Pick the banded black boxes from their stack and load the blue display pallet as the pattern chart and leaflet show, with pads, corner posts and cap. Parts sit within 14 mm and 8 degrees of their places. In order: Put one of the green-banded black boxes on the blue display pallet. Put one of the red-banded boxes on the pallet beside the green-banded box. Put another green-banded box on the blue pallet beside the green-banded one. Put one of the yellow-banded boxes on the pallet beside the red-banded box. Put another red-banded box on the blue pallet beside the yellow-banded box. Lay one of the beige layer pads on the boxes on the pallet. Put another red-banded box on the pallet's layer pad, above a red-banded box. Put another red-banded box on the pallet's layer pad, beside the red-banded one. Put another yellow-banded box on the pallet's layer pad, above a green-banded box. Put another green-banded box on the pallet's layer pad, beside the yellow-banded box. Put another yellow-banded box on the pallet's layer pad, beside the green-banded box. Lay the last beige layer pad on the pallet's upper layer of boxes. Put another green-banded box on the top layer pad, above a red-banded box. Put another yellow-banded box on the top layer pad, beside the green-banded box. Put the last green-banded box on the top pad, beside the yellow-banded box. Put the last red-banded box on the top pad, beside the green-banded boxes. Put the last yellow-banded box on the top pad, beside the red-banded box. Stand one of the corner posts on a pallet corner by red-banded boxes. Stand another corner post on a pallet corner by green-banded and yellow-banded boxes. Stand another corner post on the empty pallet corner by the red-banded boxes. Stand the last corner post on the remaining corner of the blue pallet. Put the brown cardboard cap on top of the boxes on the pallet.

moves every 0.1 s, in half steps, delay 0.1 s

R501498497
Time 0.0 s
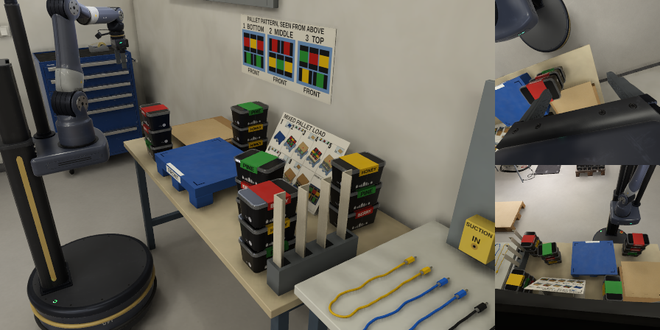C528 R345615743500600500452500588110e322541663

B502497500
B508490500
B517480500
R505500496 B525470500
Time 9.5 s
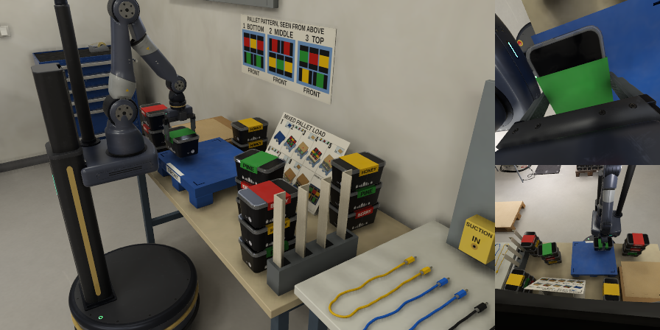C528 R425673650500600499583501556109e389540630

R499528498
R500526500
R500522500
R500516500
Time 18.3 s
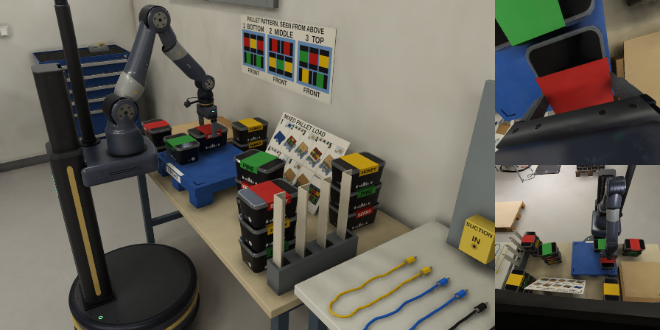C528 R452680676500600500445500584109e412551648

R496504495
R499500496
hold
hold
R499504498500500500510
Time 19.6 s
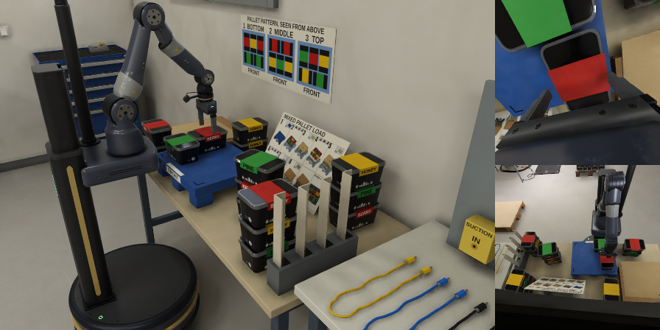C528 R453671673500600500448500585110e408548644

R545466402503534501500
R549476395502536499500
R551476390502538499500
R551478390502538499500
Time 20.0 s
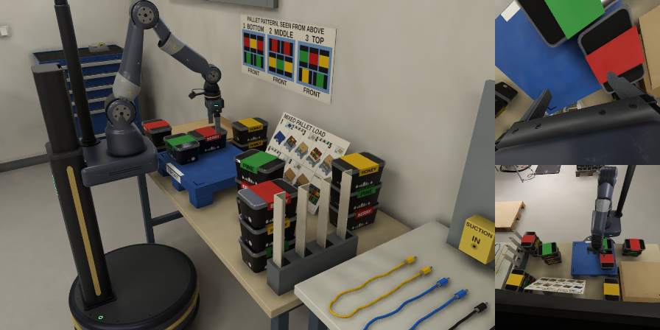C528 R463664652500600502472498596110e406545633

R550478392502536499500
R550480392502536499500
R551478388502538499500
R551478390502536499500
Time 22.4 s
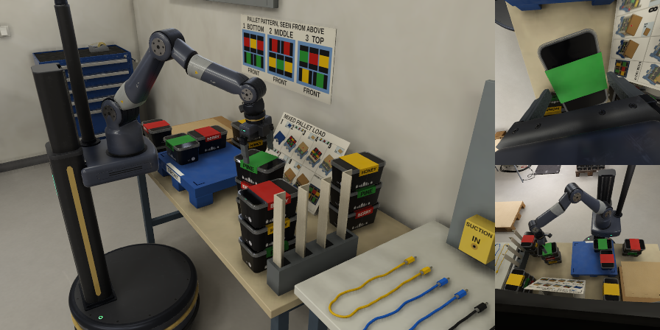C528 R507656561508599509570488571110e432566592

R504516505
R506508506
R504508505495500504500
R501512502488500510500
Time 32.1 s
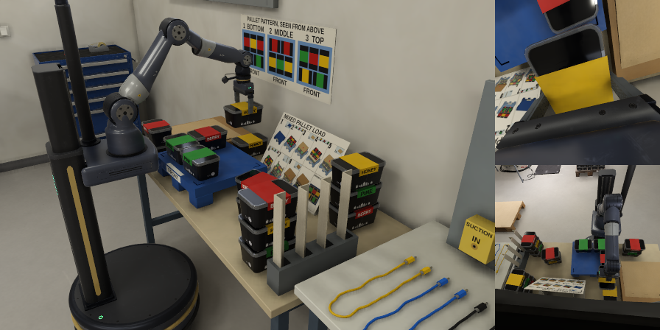C528 R492657691500600500449500586109e428563654

R450480386500498500500
R446490389498496501500
R445496391
R447516403500498500500
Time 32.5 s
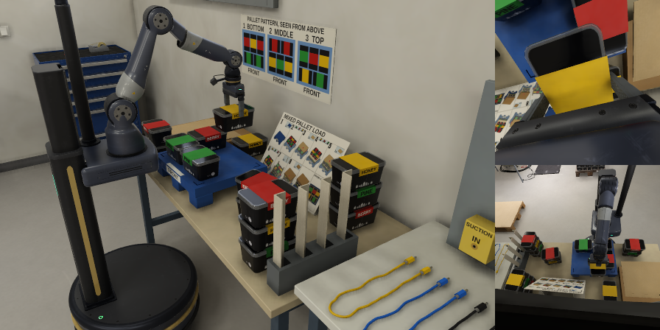C528 R481653667500600500446500584109e416551640

R452538419500498500500
R462560445499498503500
R475570468
R485562486
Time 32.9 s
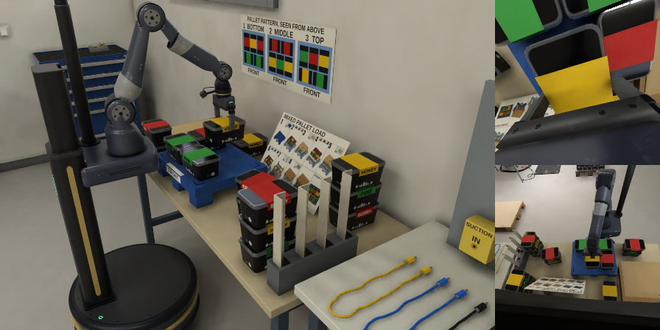C528 R473661653500600500445500584109e412547633

R489542493
R492520496
R497502497
hold
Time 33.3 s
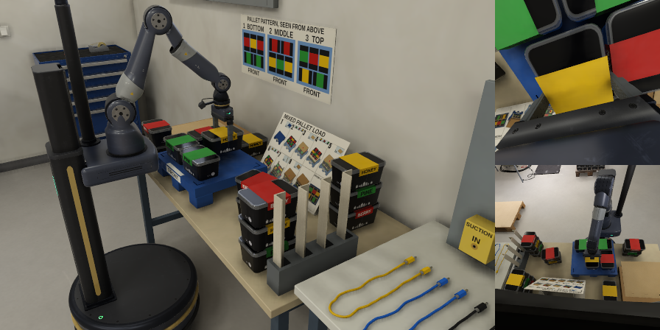C528 R471673651500600499445500584109e417550635

hold
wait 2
R496510499
R494524500
R490530501500498500500
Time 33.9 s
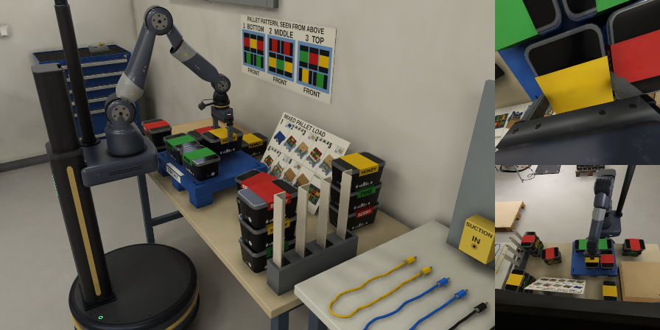C528 R470675651500600499445500584109e418551635

R488528502
R490522501
R492514500
R494506500
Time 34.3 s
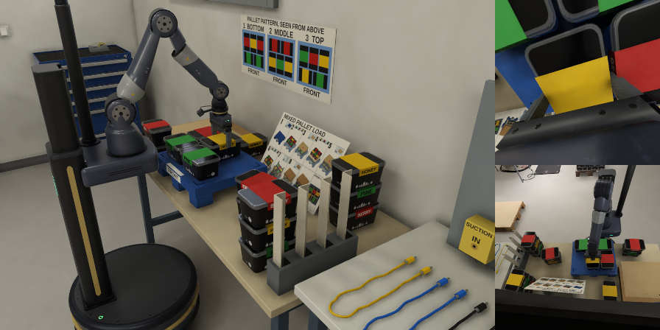C528 R469681651500600500444500583109e421553636

hold
hold
hold
R499502498500500500510
hold
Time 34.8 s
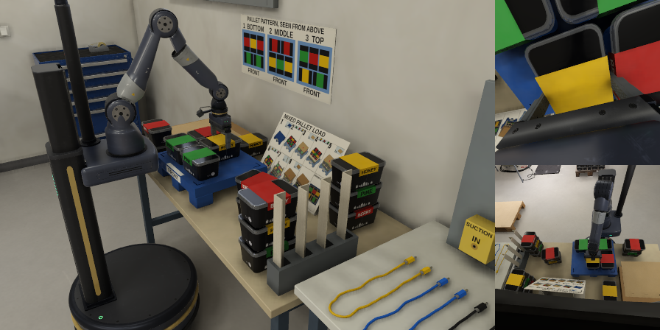C528 R468681651500600499444500583109e422553637

R499496498503500501500
R499484498508500504500
R499476498513500507500
R497478499516500510500
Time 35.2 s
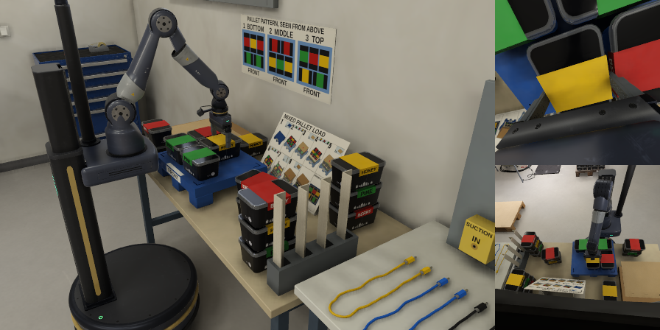C528 R468679651498600503444496583110e421553636

R496484501511500509500
R495490506
R496494508
R497490503
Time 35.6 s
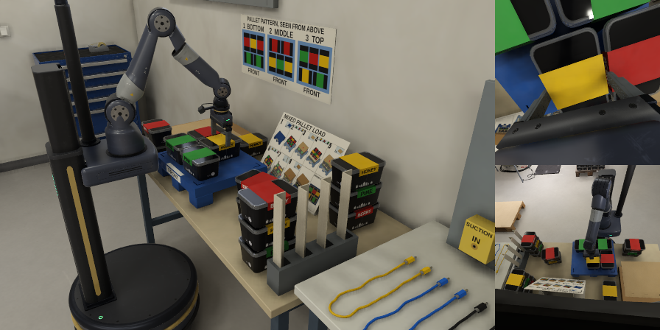C528 R468677652493599510445488583110e421552633

R499476498
R500454494502502499500
R510452472500512500500
R528462437496526501500
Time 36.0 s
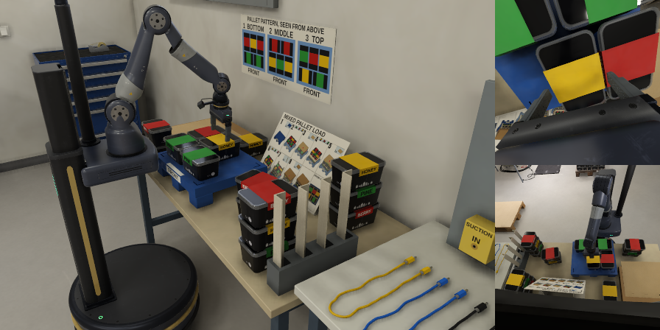C528 R468670651494599510446488583110e417550632

R544482405492538502500
R549498390492546502500
R551506381490550501500
R552508379490550501500
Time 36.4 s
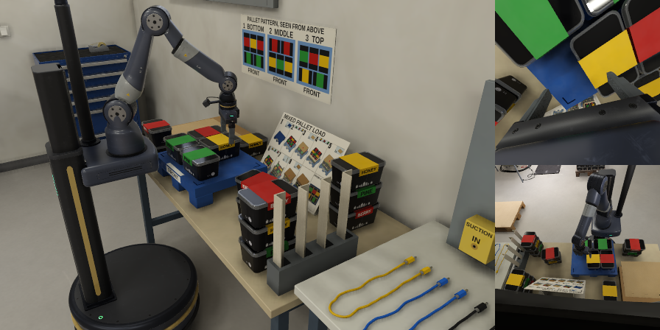C528 R476667634494600508469491595110e418550625

R551508381490550501500
R552510379488552502500
R551508381488550502500
R554508378487552500500
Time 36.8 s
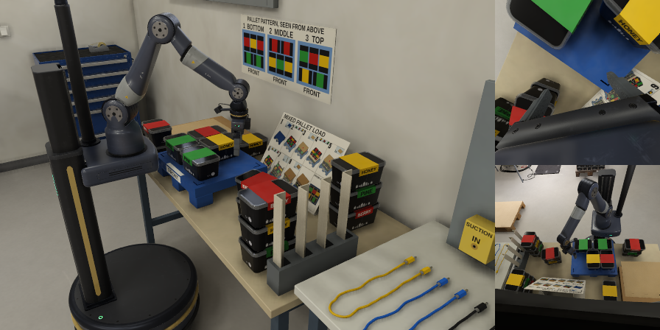C528 R489669605495600502511499599110e426555615

R552508379487554500500
R551508381488554502500
R548508391488548502500
R542506399489544499500
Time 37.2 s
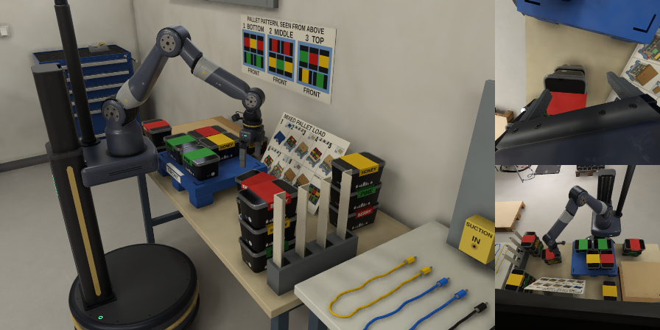C528 R501671579493600496549507587110e436565604

R532504423491536499500
R524504442494526500500
R515502466496516499500
R506500486
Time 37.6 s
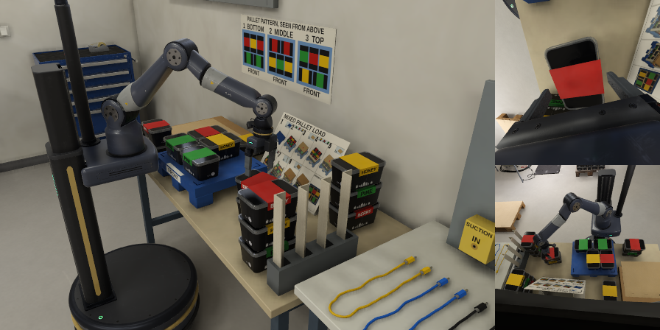C528 R508672563491599492568512572110e442574596

hold
hold
hold
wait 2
R497496503
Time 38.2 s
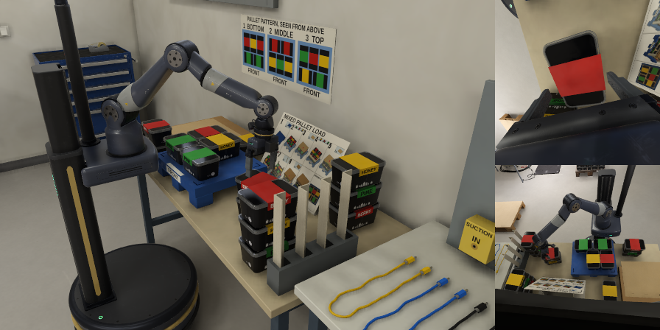C528 R508672562491599492570512571110e443575595

hold
hold
hold
R500516500498504501500
R502532499498506501500
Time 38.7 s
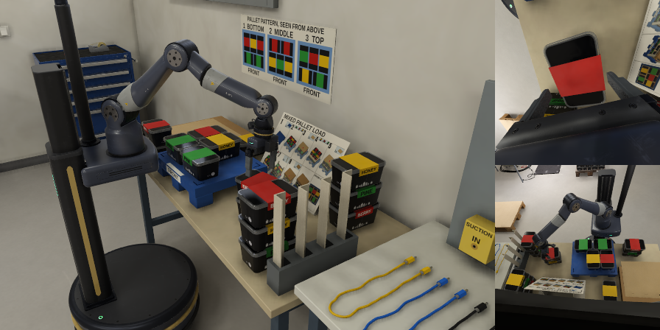C528 R508672562492599492570512571110e442575595

R500536500500504500500
R497528499
R495516497
R492510494
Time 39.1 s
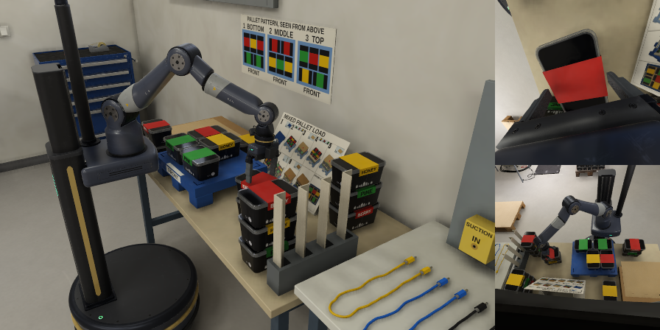C528 R508679562491599491571513569110e445578594

R492510496505500494500
R496512499511500488500
R497518499511500488500
R497520499508500491500
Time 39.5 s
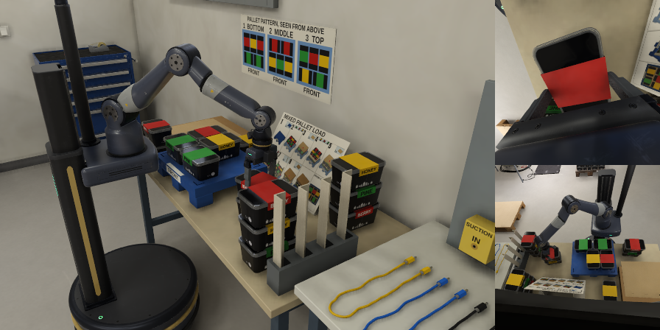C528 R507681562495600496572506569110e444578592

R498514501505500494500
R499506503502500499482
R499502503500500500500
hold
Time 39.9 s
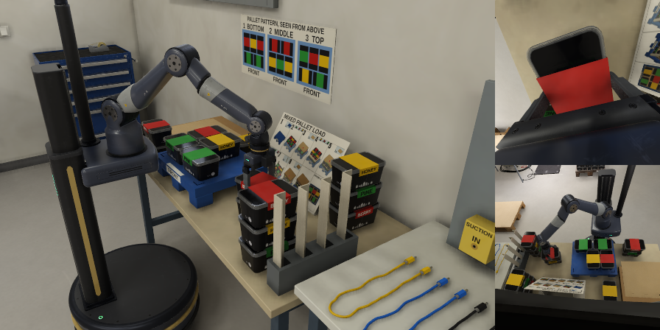C528 R507684562500600500572500569109e443579591

hold
R498496501
R498476501
R498454507500496500500
R494440529499484498500
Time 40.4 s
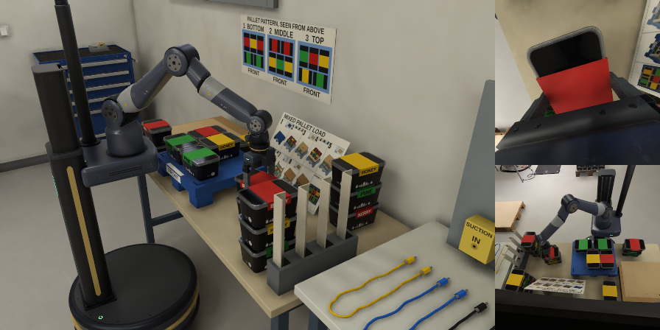C528 R507682562499600500572501569109e443578591

R488442556500468500500
R483460587500450500500
R483480608500438500500
R484492616500434500500
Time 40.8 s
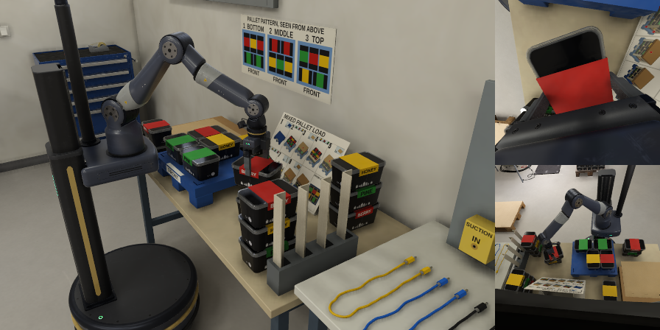C528 R505674576500600500549500587109e438569598

R484492616500434500500
R481492613500434500500
R475492615500434500500
R464492608500436500500
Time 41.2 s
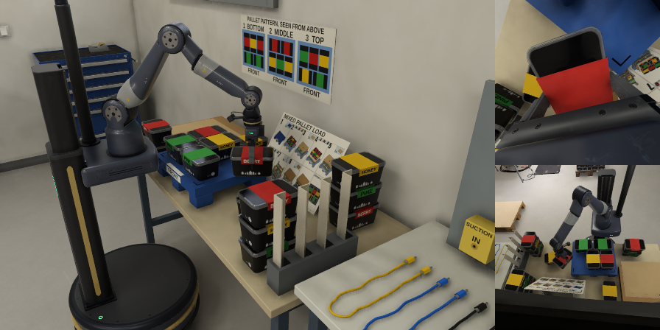C528 R502673598500600499506501600109e435563611

R456494600501436502500
R450494583501444502500
R451494566500456500500
R458492547502468499500
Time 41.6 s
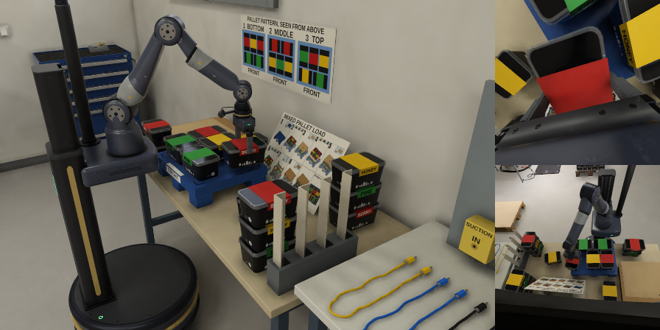C528 R492673621500600499457501590109e430558621

R472494530502478499500
R486494515
R495494504500498500500
hold
